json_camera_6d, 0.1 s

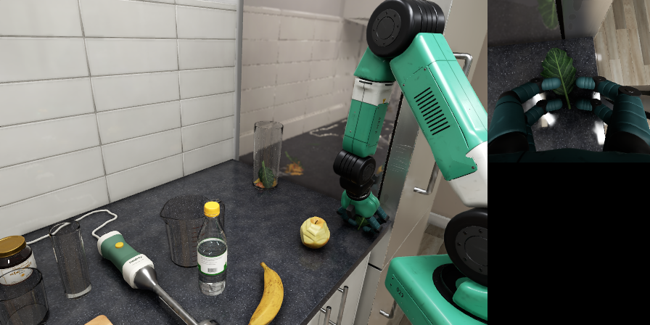R 347 177 893, 34 67 66, 68 31 -67, 20, tips 18 -18 130, 18 18 130, -18 18 130, -18 -18 130. Camera 507, 3 -92 -39
{"arm": {"position": [0.347, 0.177, 0.893], "rotation": [0.651, -0.672, 0.353, 0.679, 0.307, -0.667], "gripper": 0.020, "thumb": [0.018, -0.018, 0.130], "index": [0.018, 0.018, 0.130], "middle": [-0.018, 0.018, 0.130], "ring": [-0.018, -0.018, 0.130]}}

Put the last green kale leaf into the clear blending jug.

{"arm": {"position": [0.347, 0.179, 0.893], "rotation": [0.650, -0.673, 0.353, 0.679, 0.305, -0.668], "gripper": 0.010, "thumb": [0.018, -0.012, 0.130], "index": [0.018, 0.013, 0.130], "middle": [-0.018, 0.014, 0.131], "ring": [-0.018, -0.014, 0.131]}}
